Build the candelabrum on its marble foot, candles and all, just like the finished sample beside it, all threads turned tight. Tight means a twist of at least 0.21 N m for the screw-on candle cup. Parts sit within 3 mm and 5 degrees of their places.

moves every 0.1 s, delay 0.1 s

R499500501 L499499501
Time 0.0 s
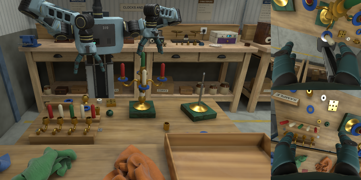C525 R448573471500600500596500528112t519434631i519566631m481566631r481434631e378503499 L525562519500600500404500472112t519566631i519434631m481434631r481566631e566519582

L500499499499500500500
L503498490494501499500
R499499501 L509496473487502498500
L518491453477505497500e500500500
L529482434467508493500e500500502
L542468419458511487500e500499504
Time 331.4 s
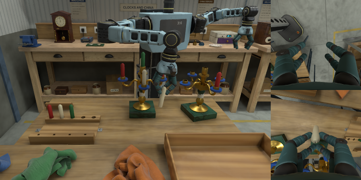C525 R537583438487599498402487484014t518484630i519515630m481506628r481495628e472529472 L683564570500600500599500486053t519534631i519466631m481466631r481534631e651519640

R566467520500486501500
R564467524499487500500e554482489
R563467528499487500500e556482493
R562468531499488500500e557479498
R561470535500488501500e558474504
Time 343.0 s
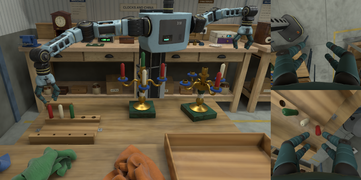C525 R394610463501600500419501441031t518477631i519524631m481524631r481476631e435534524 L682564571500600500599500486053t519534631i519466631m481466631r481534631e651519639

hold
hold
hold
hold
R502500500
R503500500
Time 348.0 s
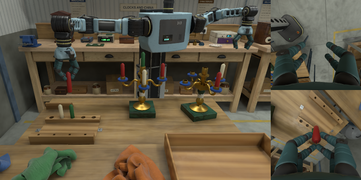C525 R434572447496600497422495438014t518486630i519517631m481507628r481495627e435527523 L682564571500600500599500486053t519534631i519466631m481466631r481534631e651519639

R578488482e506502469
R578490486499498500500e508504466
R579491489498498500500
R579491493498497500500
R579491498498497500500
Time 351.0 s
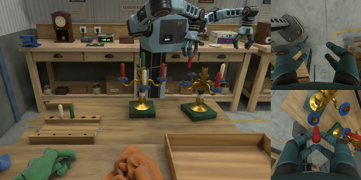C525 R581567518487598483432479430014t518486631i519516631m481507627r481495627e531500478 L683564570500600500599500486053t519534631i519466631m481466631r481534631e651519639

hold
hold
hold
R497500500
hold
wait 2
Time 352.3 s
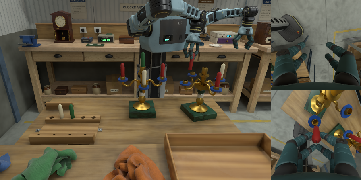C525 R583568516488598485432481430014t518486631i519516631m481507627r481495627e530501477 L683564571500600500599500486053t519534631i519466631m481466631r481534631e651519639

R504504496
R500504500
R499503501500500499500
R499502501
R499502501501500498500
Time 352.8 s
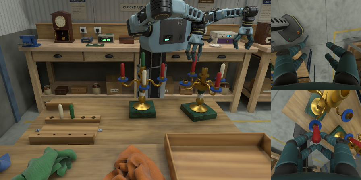C525 R585570514489598485432481429014t518486631i519516631m481507627r481495627e531502477 L683564571500600500599500486053t519534631i519466631m481466631r481534631e651519640

R498502500502500497500
R497501499504499496500
R495502496506499494500
R494503495507500494500
R494502496505500495500
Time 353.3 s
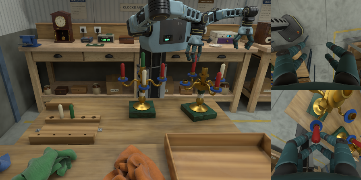C525 R585571513493599489431488428014t518486631i519516630m481507627r481495627e528504475 L683564571500600500599500486053t519534631i519466631m481466631r481534631e651519640

hold
hold
hold
hold
hold
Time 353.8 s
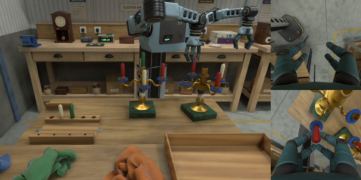C525 R584572512498600494431494428014t518486631i519516630m481507627r481495627e523505472 L683564571500600500599500486053t519534631i519466631m481466631r481534631e651519640

R497501499502500498500
R496503498503500497500
R496506497503500497500
R496508498502500498500
R498509499
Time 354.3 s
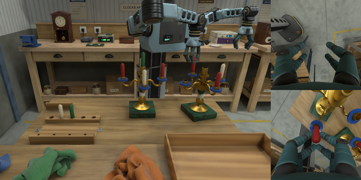C525 R583573512500600497431498428014t518486631i519516630m481507627r481495627e520507471 L683564571500600500599500486053t519534631i519466631m481466631r481534631e651519640

R498509500501500499500
R498507500
hold
hold
hold
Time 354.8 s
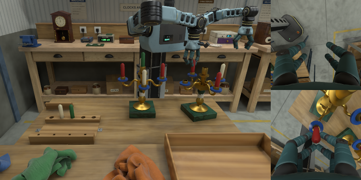C525 R583576511501600498431499428014t518486631i519516630m481507627r481495627e520509470 L683564571500600500599500486053t519534631i519466631m481466631r481534631e651519640

hold
Rt500506498i500491497m500496498r500503498
Rt500501500i500500501m500501500r500501500
Rt500498500i500502500m500502500r500498500
Rt500496500i500504500m500504500r500496500
Rt500492500i500507499m500509501r500489501
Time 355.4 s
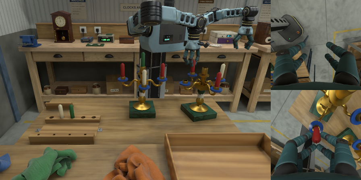C525 R583576511501600498431499428018t518484631i519518631m481509628r481494628e520509470 L683564571500600500599500486053t519534631i519466631m481466631r481534631e651519640

Rt500492500i500507500m500511503r500487503
Rt500495500i500502500m500510503r500488503
Rm500507502r500492502
Ri500499500r500495501
Rm500503501r500497501
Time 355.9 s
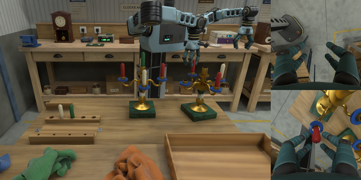C525 R583576511501600498431499428030t518477631i519523631m481521631r481479630e520509470 L683564571500600500599500486053t519534631i519466631m481466631r481534631e651519640

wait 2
R494493505r500499500
R488484510e495488503
R479472515
R470464515
R462459506
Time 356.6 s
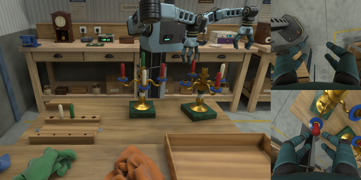C525 R579570515502600498431500428030t518477631i519523631m481523631r481477631e516504471 L683564571500600500599500486053t519534631i519466631m481466631r481534631e651519640

R456458492
R452462473
R450468457t500499500i500501500m500501500r500499500
R450476446
R451482441500500502500
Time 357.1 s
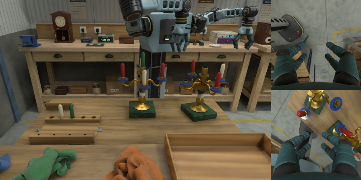C525 R562554508503600498431500428031t518476631i519523631m481523631r481477631e495503470 L683564571500600500599500486053t519534631i519466631m481466631r481534631e651519639

R450489439e436523517
R449494439500500502500e441523522
R446500440
R442504444
R437508451
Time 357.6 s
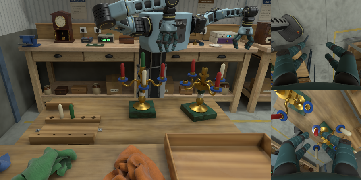C525 R541550482502600499431501428032t518476631i519524631m481524631r481476631e466514478 L683564571500600500599500486053t519534631i519466631m481466631r481534631e651519640

R432512459500500502500
R427516471
R424519483
R423522494
R423524502e469528565
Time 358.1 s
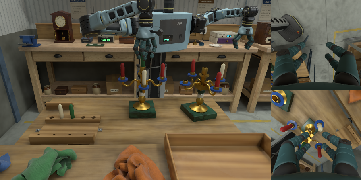C525 R512555465502600500431501428032t518476631i519524631m481524631r481476631e446526495 L683564570500600500599500486053t519534631i519466631m481466631r481534631e651519639

R424527508e476523568
R425529511500500501500e481511574
R426531513e488494574
R426531513e495484569
R426532512500500502500
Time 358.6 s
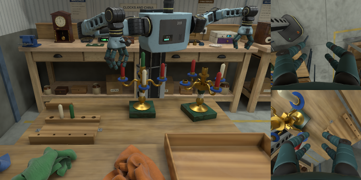C525 R480567467502600499431501428032t518476631i519524631m481524631r481476631e435534526 L682564571500600500599500486053t519534631i519466631m481466631r481534631e651519639

R427533510
R427536508
R428538505e504501523 Le500500500
R429540502e502503511
R430542499e500505501 Le501504500
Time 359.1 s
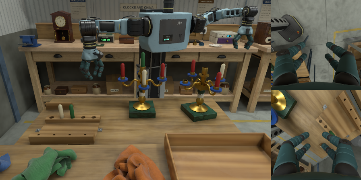C525 R449582470501600500431501428032t518476631i519524631m481524631r481476631e436530546 L682564571500600500599500486053t519534631i519466631m481466631r481534631e651519639

R431543495e499506492
R433543492500500502500e497508480
R436542489e497509474
R441540487e497508468
R453531488500500502500e499507470 Le499498500
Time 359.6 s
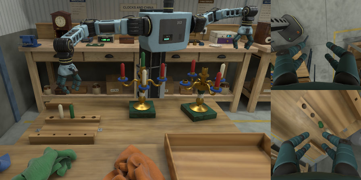C525 R419600467502600500431501428032t518476631i519524631m481524631r481476631e435533541 L682564571500600500599500486053t519534631i519466631m481466631r481534631e651520639

R467523490
R481512495
hold
hold
hold
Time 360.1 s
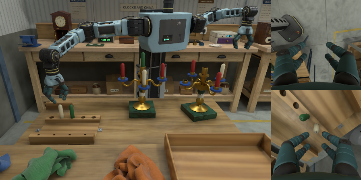C525 R405610463501600500431501428032t518476631i519524631m481524631r481476631e435536531 L682564570500600500599500486053t519534631i519466631m481466631r481534631e651519639

hold
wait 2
R501500500
R502500500
hold
R501500500
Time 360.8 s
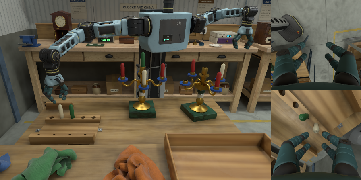C525 R406610464500600500431500428032t518476631i519524631m481524631r481476631e435535531 L682564571500600500599500486053t519534631i519466631m481466631r481534631e651519639

hold
hold
R501508500
R501516500
R500525500
R500528500
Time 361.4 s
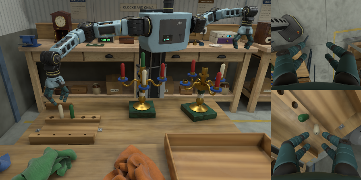C525 R406613463500600500431500428032t518476631i519524631m481524631r481476631e435536531 L682564571500600500599500486053t519534631i519466631m481466631r481534631e651519639

R500525501
R500519501e501507495
R500510500
hold
hold
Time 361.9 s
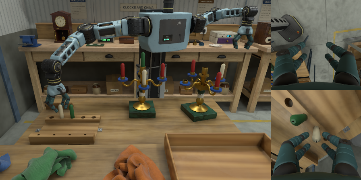C525 R406622463500600500431500428032t518476631i519524631m481524631r481476631e435538528 L682564571500600500599500486053t519534631i519466631m481466631r481534631e651519639

Rt500505500i500495500m500494500r500505500
Rt500510500i500490500
Ri500493500r500505500
Rt500505500i500495500m500494500r500505500
Rt500499500i500501500r500505500
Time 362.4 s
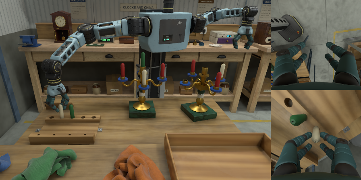C525 R406622463500600500431500428018t518484631i519518631m481518631r481481631e435538528 L682564571500600500599500486053t519534631i519466631m481466631r481534631e651519639

Rt500501500i500499500m500499500r500501500
Rt500512496i500482493m500484493r500515494
Rt500522490i500468483m500470483r500529484
Rt500525486i500463477m500467478r500533479
Rt500520489i500468482m500481488r500519488
Rt500517492i500473486m500486492r500515492
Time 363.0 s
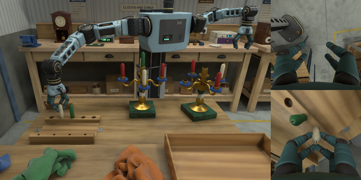C525 R406622463500600500431500428013t518487630i519516631m481504626r481494627e435538528 L682564571500600500599500486053t519534631i519466631m481466631r481534631e651519639

Rt500515493i500474487m500488493r500513493
Rt500515494i500475488r500512494
Rt500514494i500476488m500489494
Rr500511494
R501493501t500514494i500477489m500490494
R501487500m500490495r500510495
R500480501t500513495i500478490
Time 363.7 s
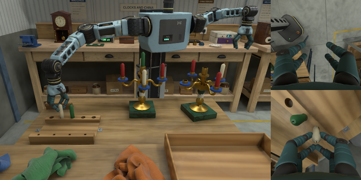C525 R406621463500600500431500428014t518486630i519516631m481505627r481494627e435538528 L682564571500600500599500486053t519534631i519466631m481466631r481534631e651519639

R501476500
R502466500
R505455499m500491495r500509495e499492512
R511442497e499491512
R520433494t500513495i500479491r500509496e499489510
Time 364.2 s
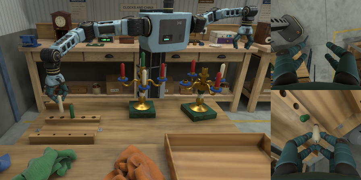C525 R407607463500600500431500428014t518486630i519516631m481505627r481494627e435535532 L682564571500600500599500486053t519534631i519466631m481466631r481534631e651519639

R532432489500499500500e500490507
R544437486499499500500
R555446483499499500500
R562454482499499501500
R568463482499498501500t500512495i500480491m500492496r500508496
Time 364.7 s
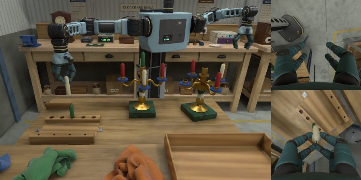C525 R424580458499600498432498427014t518486630i519516631m481505627r481493627e435531535 L682564571500600500599500486053t519534631i519466631m481466631r481534631e651519639

R572471482e500499479
R576477482499498500500e501501473
R578481483498498500500e503501468
R579485486498498500500e505499465
R579487488498498500500e507499461
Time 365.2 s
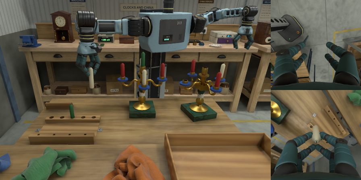C525 R455568450497600496434495425014t518486630i519516631m481505627r481493627e435530525 L682564571500600500599500486053t519534631i519466631m481466631r481534631e651519639

R579488492498498500500
R580488494498497500500
R581487499498497500500
R581486504498497499500
R579485510498497499500
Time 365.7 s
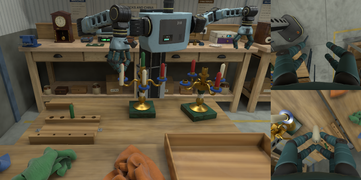C525 R493562447495600492437491423014t518486630i519516631m481505627r481493627e442528502 L682564570500600500599500486053t519534631i519466631m481466631r481534631e651519639

R578485516498497500500
R577486522498497500500
R575488527497497500500e542492454
R573492534498496500500e547490457
R570497540498496500500e550489461
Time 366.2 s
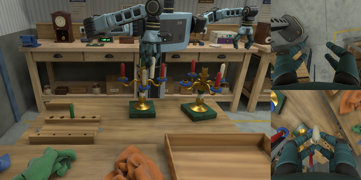C525 R526557457494599489441487420014t518486630i519516631m481505627r481493627e459525481 L683564570500600500599500486053t519534631i519466631m481466631r481534631e651519639

R567504545498497500500e553489465
R563511548498497500500e557487470
R557519549498498500500e556489475
R550524547498498500500e555493480
R538523538e545498486
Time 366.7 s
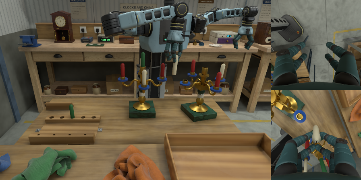C525 R553562476493599485444483419014t518486630i519516631m481505627r481493627e483520468 L683564571500600500599500486053t519534631i519466631m481466631r481534631e651519640

R526519528e533499492
R513511516500499499500e518501496
hold
hold
hold
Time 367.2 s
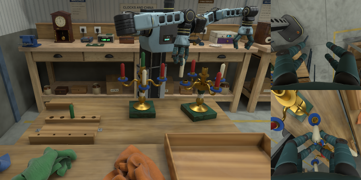C525 R560567484494598484445483418014t518486630i519516631m481505627r481493627e492520466 L683564571500600500599500486053t519534631i519466631m481466631r481534631e651519640

hold
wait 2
R498500501
R497500501
hold
hold
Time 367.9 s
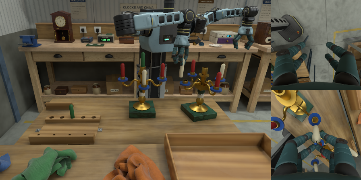C525 R560567484494599484445483418014t518486630i519516631m481505627r481493627e492520466 L683564571500600500599500486053t519534631i519466631m481466631r481534631e651519640

hold
R504501496
R510502492501501501500
R514503489
R515504489501500502500t500512496i500479491
R510505492500500501500
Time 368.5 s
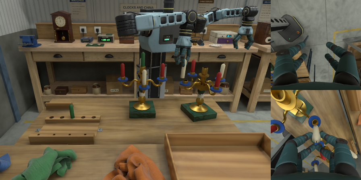C525 R563568482493599485445484418014t518486630i519516631m481505627r481493627e495521466 L683564571500600500599500486053t519534631i519466631m481466631r481534631e651519640

R504505496
R500504500t500512495i500480491m500493496
R499503502t500511496i500481492m500494497r500506497
R499502502500500499500t500510496i500482492m500495497r500505497
R499501501501500499500i500483493m500495498r500505498
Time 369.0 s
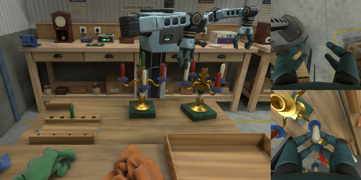C525 R566570480492599485445483418014t518486631i519516631m481505627r481493627e498522465 L683564571500600500599500486053t519534631i519466631m481466631r481534631e651519640

R498501500503500498500t500509497m500496498r500504498
R497501498505500497500m500495498r500505498
R496502496507500495500
R494503495508500494500
R495503496
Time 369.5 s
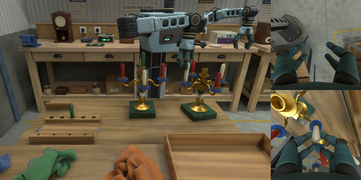C525 R566571479496600492444491417014t518485631i519516631m481505627r481493627e493524466 L683564571500600500599500486053t519534631i519466631m481466631r481534631e651519640

Ri500484493m500496498r500504498
hold
Ri500485494m500497499
Rt500509497r500503499
hold
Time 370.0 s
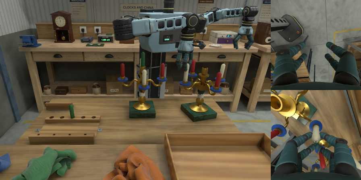C525 R565571478499600495444495417014t518485631i519516631m481506627r481493627e491525466 L683564571500600500599500486053t519534631i519466631m481466631r481534631e651519640

R498501499502500498500
R497503497504500497500i500486494
R496505497t500508497m500497499r500503499
R497508498503500498500i500486495m500498499r500502499
R498509500i500487495
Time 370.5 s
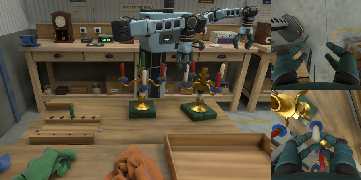C525 R564573477501600499444500417015t518485631i519516631m481506628r481492628e489526466 L683564571500600500599500486053t519534631i519466631m481466631r481534631e651519640

R499510500
hold
hold
hold
hold
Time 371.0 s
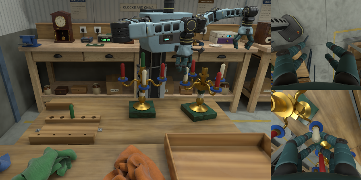C525 R565576477502600500444501417015t518485631i519516631m481506628r481492628e488528466 L683564571500600500599500486053t519534631i519466631m481466631r481534631e651519640

Rt500505498i500492497r500502499
R499501501t500501500i500499500m500499500r500501500
Rt500498500i500502500m500502500r500498500
Rt500496500i500504500m500504500r500496500
Rt500492500i500507500m500511501r500491501
Rt500493500i500507500m500513502r500489502
R498499500t500496500i500503500m500512503r500490503
Rm500508502r500493502
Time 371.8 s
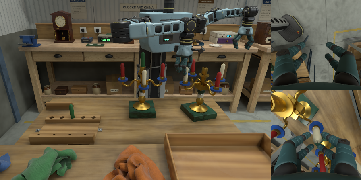C525 R565576477502600500444501417028t518478631i519523631m481514629r481485629e488528466 L683564571500600500599500486053t519534631i519466631m481466631r481534631e651519640

Rr500495501
Rm500503501
hold
hold
R493493505
R486485509
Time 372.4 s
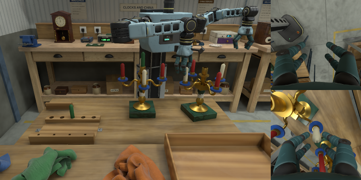C525 R564576477502600500444501417030t518477631i519524631m481523631r481477631e488528466 L683564571500600500599500486053t519534631i519466631m481466631r481534631e651519640

R476473515
R466463518
R455454517
R446450512
R442454499
